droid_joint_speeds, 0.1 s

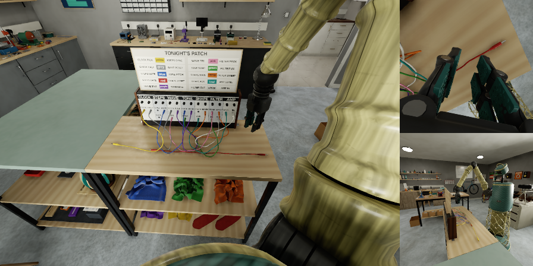R joints 167 24 -39 121 -16 -34 61, 459 -609 154, 1 0 -100, -100 2 -1, 28. Torso joints 624. Base. Head -37 40. Camera 118 -50 622, 61 -46 -65, -60 -80 0

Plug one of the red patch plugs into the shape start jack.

[-0.20, -0.15, -0.33, 0.23, 0.57, 0.32, 0.44, 0.75, 0.001, 0.000, 0.000, 0.00, 0.00, 0.00]
